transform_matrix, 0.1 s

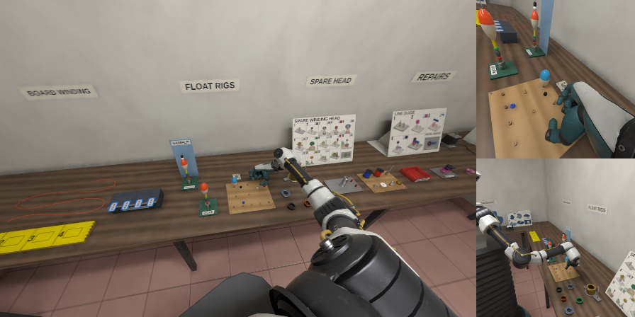R 463 -439 60, -11 39 -91, 97 26 0, 19, tips 17 23 107, 17 70 107, 6 43 74, -10 40 66, -21 39 59. Base. Head -34 40. Camera 71 -54 707, 62 -42 -66, -56 -83 1
matrix: -0.237 0.966 -0.105 0.463 0.882 0.259 0.393 -0.439 0.406 0.000 -0.914 0.060; gripper: 0.019; thumb: 0.017 0.023 0.107; index: 0.017 0.070 0.107; middle: 0.006 0.043 0.074; ring: -0.010 0.040 0.066; little: -0.021 0.039 0.059
base: 0.000 0.000 0.000
head: -0.593 0.703

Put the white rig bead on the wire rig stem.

matrix: -0.236 0.966 -0.105 0.461 0.884 0.258 0.389 -0.448 0.403 -0.001 -0.915 0.030; gripper: 0.018; thumb: 0.017 0.024 0.106; index: 0.017 0.070 0.108; middle: 0.006 0.044 0.074; ring: -0.010 0.041 0.066; little: -0.021 0.039 0.060
